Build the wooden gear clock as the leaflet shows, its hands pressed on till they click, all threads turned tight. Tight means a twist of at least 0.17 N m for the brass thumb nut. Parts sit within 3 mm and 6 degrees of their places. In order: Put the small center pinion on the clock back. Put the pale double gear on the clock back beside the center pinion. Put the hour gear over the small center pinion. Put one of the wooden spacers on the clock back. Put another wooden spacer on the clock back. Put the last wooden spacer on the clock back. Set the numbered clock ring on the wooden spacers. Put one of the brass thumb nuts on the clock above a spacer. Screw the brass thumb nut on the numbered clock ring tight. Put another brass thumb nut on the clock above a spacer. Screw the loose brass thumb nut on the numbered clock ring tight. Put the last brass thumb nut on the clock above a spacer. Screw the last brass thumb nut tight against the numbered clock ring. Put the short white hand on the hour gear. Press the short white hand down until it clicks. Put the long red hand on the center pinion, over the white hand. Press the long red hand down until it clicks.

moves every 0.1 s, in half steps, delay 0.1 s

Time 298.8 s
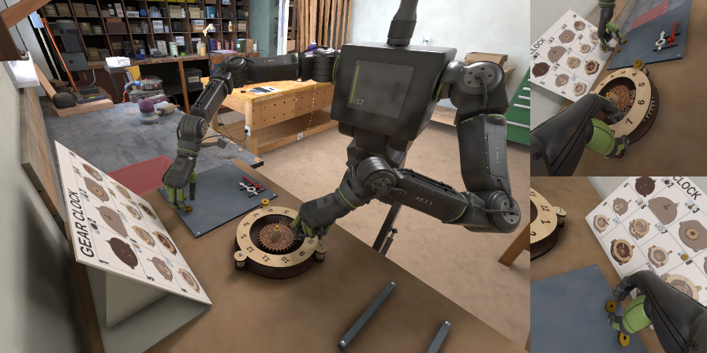C533 R444617394500600500465500406032t515523624i523570625m506570625r490540566l479539560e476541484 L532616362497600499600503495026t515473624i524433625m506432625r490457556l478458551e630591356

hold
hold
hold
R503510498498498501500
R503520498
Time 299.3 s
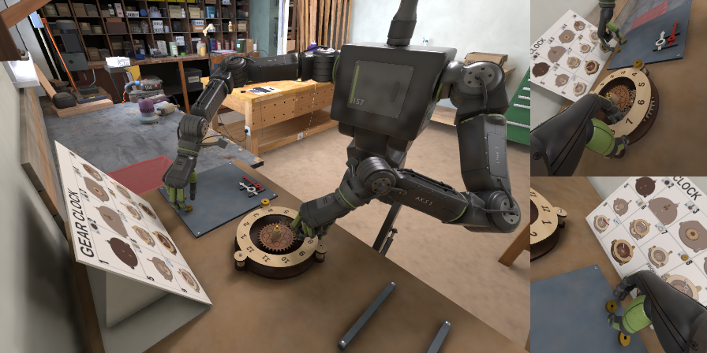C533 R444617394500600500465500406032t515523624i523570625m506570625r490540566l479539560e476542484 L532616362497600499600503495026t515473624i524433625m506432625r490457556l478458551e630591356

R503524498
R502516499
R504510502
hold
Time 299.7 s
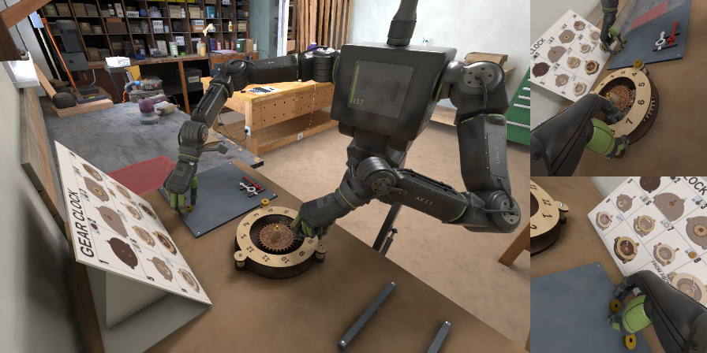C533 R445622393500600500466500406032t515523624i523570625m506570625r490540566l479539560e476544482 L532616362497600499600503495026t515473624i524433625m506432625r490457556l478458551e630591356

hold
Rt500505500i500496500m500495500
hold
Ri500496500m500495500
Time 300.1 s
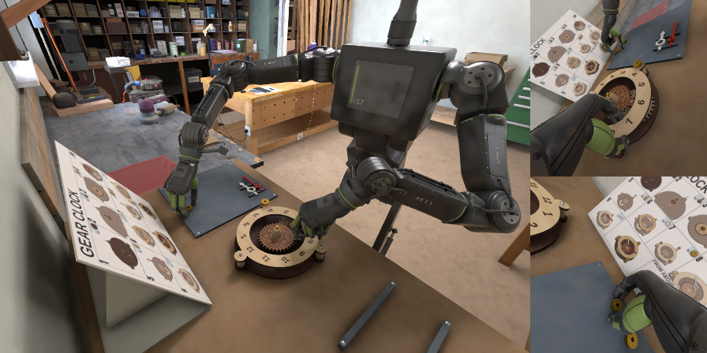C533 R445622393500600500465499406027t515526624i523568625m506567625r490540566l479539560e476544482 L532616362497600499600503495026t515473624i524433625m506432625r490457556l478458551e630591356

Rt500504500i500496500m500495500
Rt500504500i500496500m500494500
Rt500499500i500496500m500500499
Ri500496500
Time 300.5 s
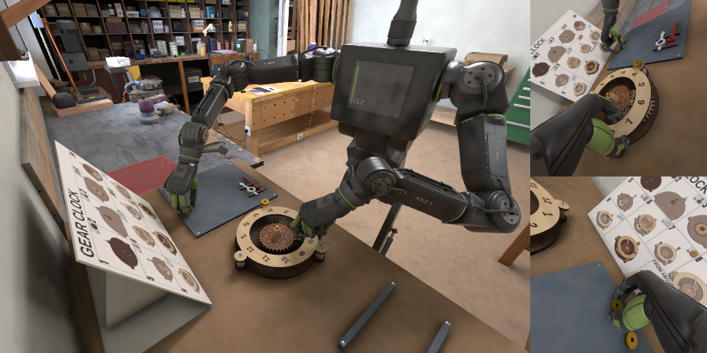C533 R445622393499600500465499406020t515528625i524563625m506564626r490540566l479539560e476544482 L532616362497600499600503495026t515473624i524433625m506432625r490457556l478458551e630591356

Ri500495500
Rt501504499i500499500m500498500
Rt501510498i500499499m500496499r500500498l500501499
Rt501510498m500496499r500500497l501500497
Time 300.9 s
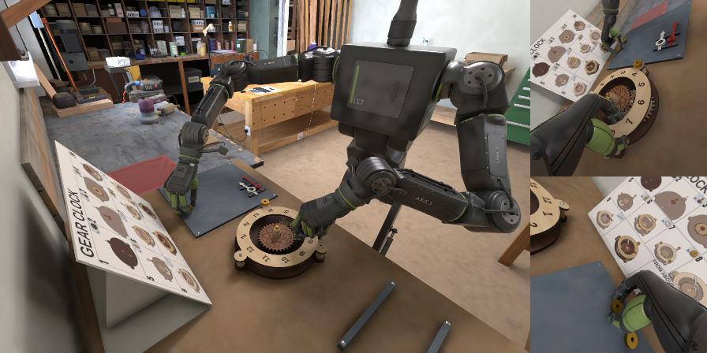C533 R445622394500600500465499406019t515529624i524561625m506564625r490540566l479539559e476544482 L532616362497600499600503495026t515473624i524433625m506432625r490457556l478458551e630591356

Rt501510498i499497499m500495499l501500497
Rt501510498i499495499m499494498r500500497l501501497
Rt500511497i499495498m499493497r500500497l501500497 Lt500484496i499509498
Rr500500497l500500498
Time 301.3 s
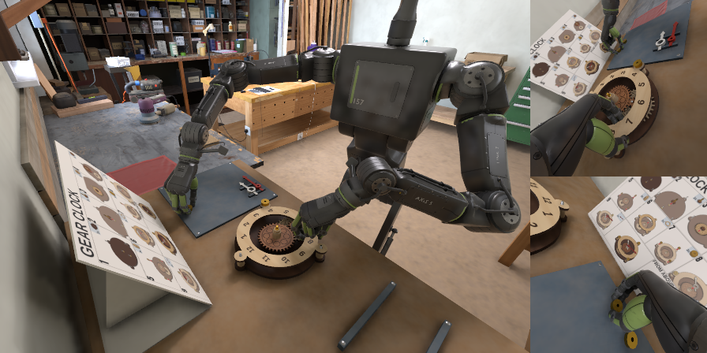C533 R445622393500600500465499406017t515530624i524561625m506564625r490540562l479540555e476544482 L532616362497600499600503495026t515473624i524433625m506432625r490457556l478458551e630591356

R503494500500498500500r500500497l500500498
R502476499500494500500r500500497l500500498
R505452496500490500500e498480504
R518432484500482500500i499497499r499501498l500501498e498470497
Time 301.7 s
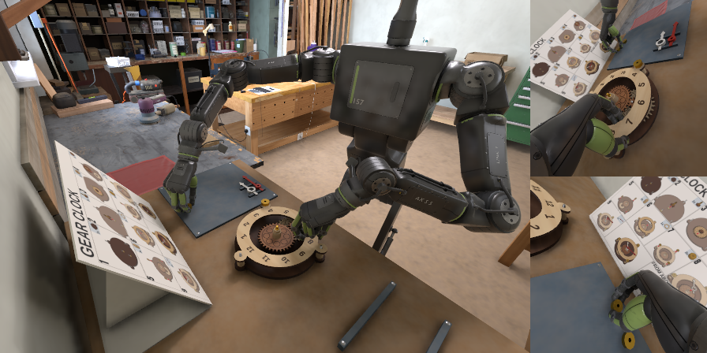C533 R445617393500600499469499405017t515530624i524560624m506563625r491540558l479539553e476542483 L532616362497600499600503495026t515474624i523433625m506432625r490457556l478458551e630591356

R533426468500474500500e499474486
R551440445500472500500e501488464
R566468431502472499500r500501499l500501499e504500445
R573486424500472500500e507504432
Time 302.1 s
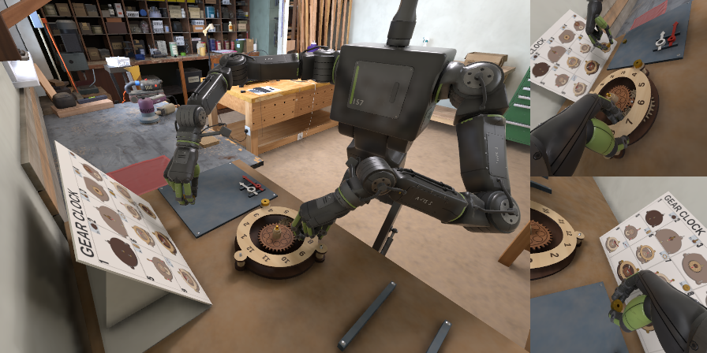C533 R454606383500600500488500401017t515530624i523561624m506563625r490541557l478541551e476539477 L532616362497600499600503495026t515473624i523433625m506432625r490457556l478458551e630592356

R572492422500474500500
R574500425500474500500r500502499
R575500422500474500500
R573498424500474500500
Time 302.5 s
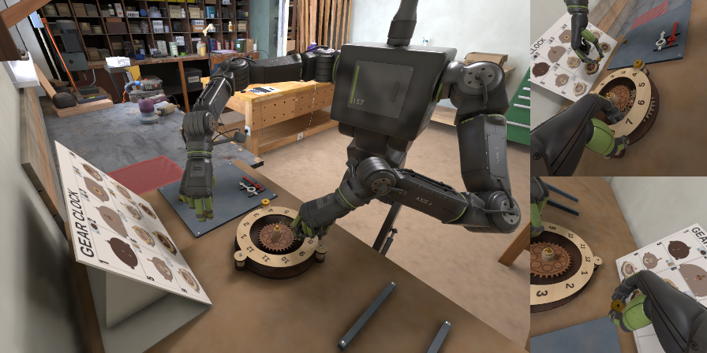C533 R469606366500600500508500400017t515530624i523561624m506563625r490543556l478541551e479541462 L532616362497600499600503495026t515473624i523433625m506432625r490457556l478458551e630591356

R575496422498474501500
R573498424498476501500e538512420
R569500429500476500500e544512415
R552504446500474500500t499510497e543518431
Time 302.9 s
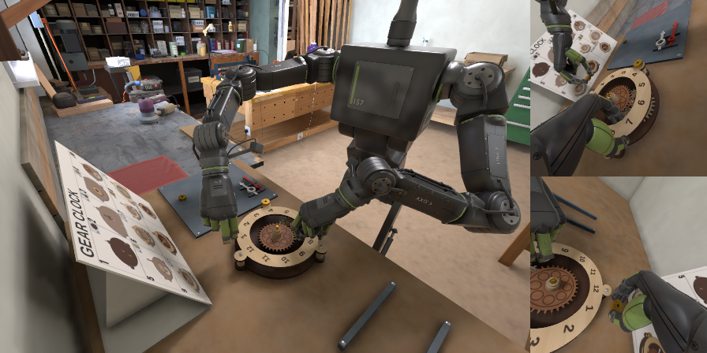C533 R484606349500600500527500404017t515530624i523561625m506563625r490543556l478541551e487544445 L532616362497600499600503495026t515473624i523433625m506432625r490457556l478458551e630591356

R532510469499474498500t499511497i500496499m500493497
R512512489497480500500t499510497
R504510499498486501500
Ri499497499 Lt502483495
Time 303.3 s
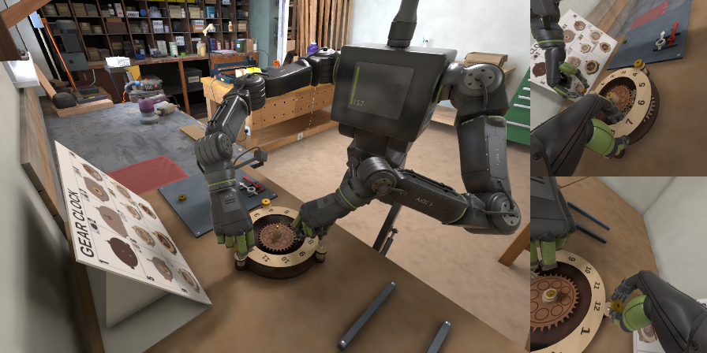C533 R488609345500600500540500408017t514530624i524560624m506563625r490543556l478541551e491547438 L533616362497600499600503495026t515473624i523433625m506432625r490457556l478458551e630592356

R502498503500498500500
hold
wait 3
R499498506
hold
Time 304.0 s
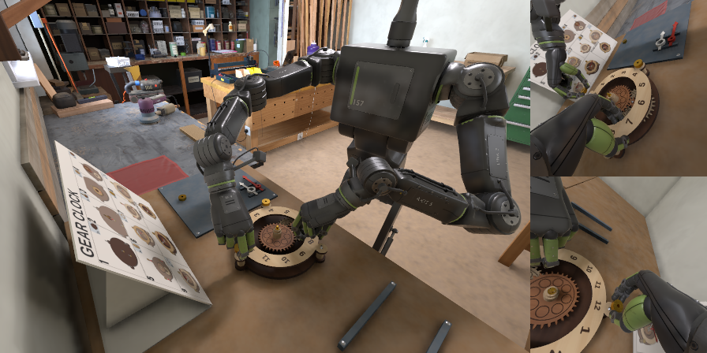C533 R488609345500600500542500409017t514530624i523560624m506563625r490543556l478541551e492548438 L533616362497600499600503494026t515473624i523433625m506432625r490457556l478458551e630592356

hold
hold
R502500503
R502504503
R504506505
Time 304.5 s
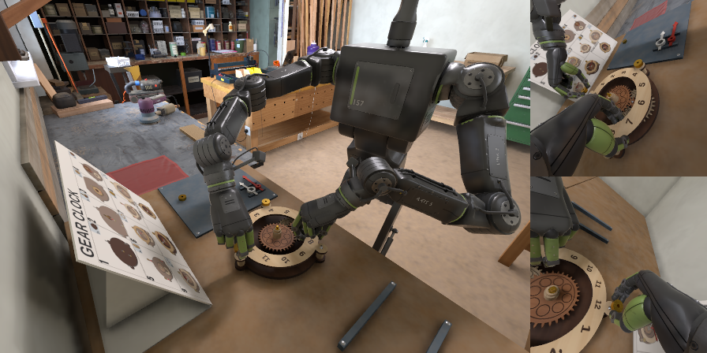C533 R488610345500600500542500409017t514530624i523560624m506563625r490543556l478541551e492548438 L533616362497600499600503494026t515473624i523433625m506432625r490457556l478458551e630592356

R504504505
hold
hold
hold
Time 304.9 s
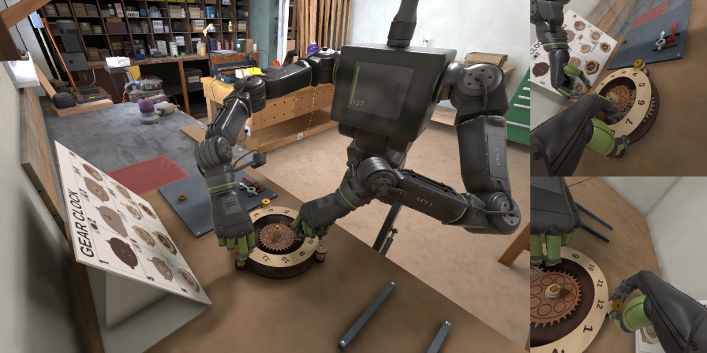C533 R488611345500600500542500409017t514530624i523560624m506563625r490543556l478541551e492549438 L533616362497600499600503494026t515473624i523433625m506432625r490457556l478458551e630592356

R502498503
R504500505
R504502505
R502504503
R501504502
R501504502
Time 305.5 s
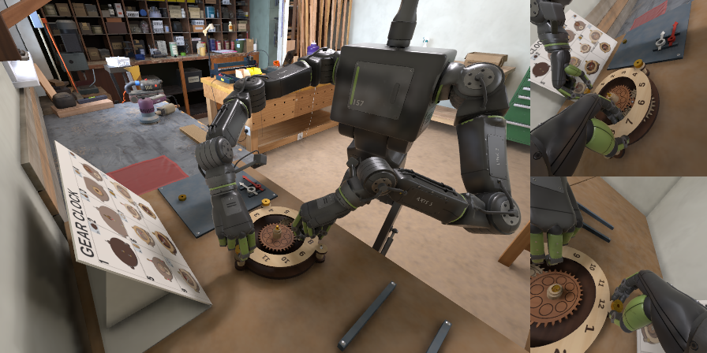C533 R489612346500600500542500409017t514530624i523560624m506563625r490543556l478541551e492549439 L533616362497600499600503494026t515473624i523433625m506432625r490457556l478458551e630592356

R502504503
R502504503
R502502503t502511497m500492497
Ri500498500
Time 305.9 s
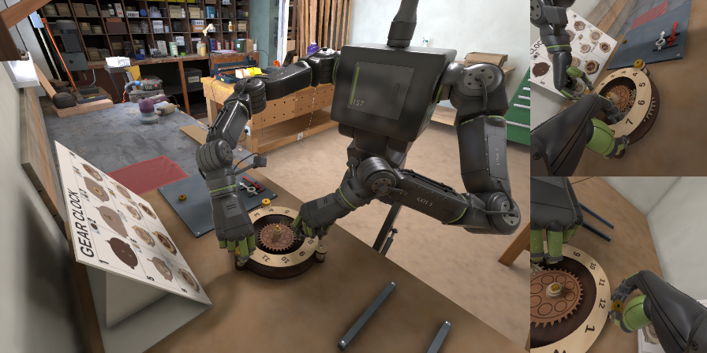C533 R489613346500600500542500409017t514530624i523560624m506563625r490543556l478541551e492550438 L533616362497600499600503494026t515473624i524433625m506432625r490457556l478458551e630592356

hold
Rt501513496i499497499m500491496
Rt501515496i499496499m500490496
R502502503500510500500i499495499
R502502503501530502500
R502502503501548502500t502516495e482466513
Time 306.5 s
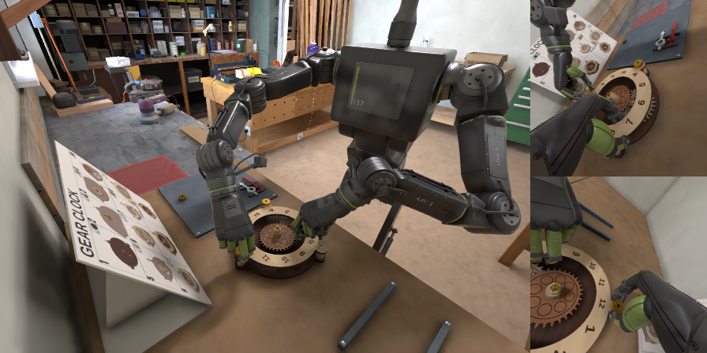C533 R489613346500600500539500408016t514530624i523559625m506563624r490543556l478541551e491550439 L533616362497600499600503494026t515473624i524433625m506432625r490457556l478458551e630592356

R501502502500556500500
R501502502502558499500e498444497
R502502503502558499500
R502502503500558500500e505466486
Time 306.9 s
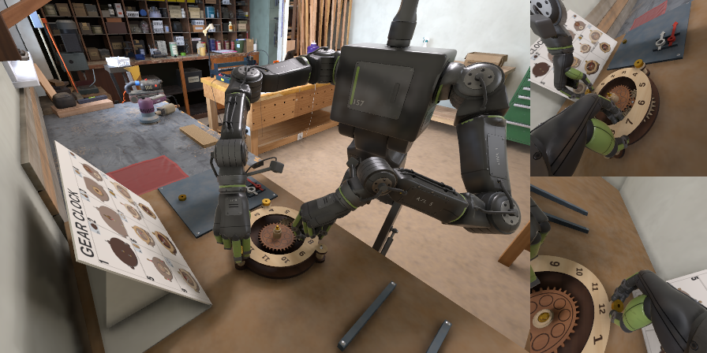C533 R489613345500600500498500400016t514530624i523559625m506563624r490543556l478541551e489537440 L533616362497600499600503494026t515473624i524433625m506432625r490457556l478458551e630591356

R502504503500558500500e507498490 Le497504500
R501502502500560500500e507520490 Le498502501
R501502502501574502500e516534478
R500502500501592502500
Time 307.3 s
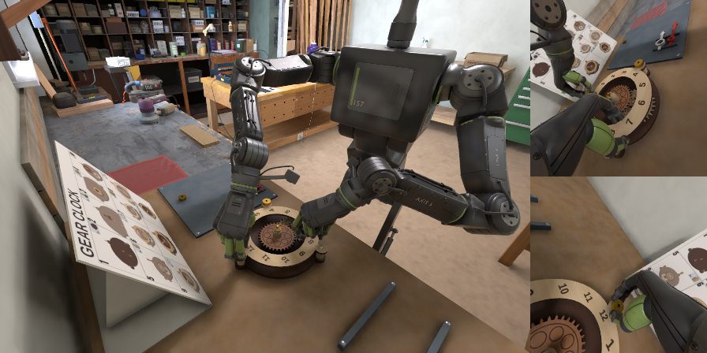C533 R489613345500600500456500410016t514530624i523559625m506563624r490543556l478541551e490539438 L533616362497600499600503494026t515473624i524433625m506432625r490457556l478458551e630592356

R500502500500602500500
R500502500500602500500
R500502500501598502500
R500502500501592502500
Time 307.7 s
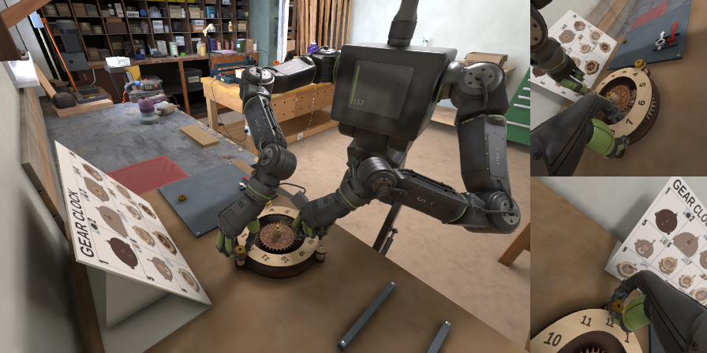C533 R488613345500600500408500462016t514530624i523559625m506563624r490543556l478541551e502543426 L533616362497600499600503494026t515473624i524433625m506432625r490457556l478458551e630591356

R501500502500576500500
R501500502500558500500t502512497i500497499m500492497e574534455
R502502503500534500500t501505499i500499500m500497499
R504502505500514500500t500499500i500501500m500501500
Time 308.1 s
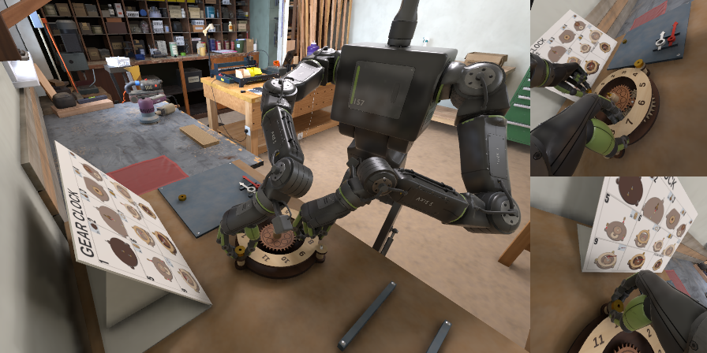C533 R488613344500600500401500511016t514530624i523559625m507564625r490543556l478541551e515549417 L533616362497600499600503494026t515473624i524433625m506432625r490457556l478458551e630592356

Rt500497500i499503500m500503500
Rt500495500i499505500m500504500
Rt501493500i500510500m500506500r500499502l501498502
Rt501496500i500511500m500505500r500498506l500498505
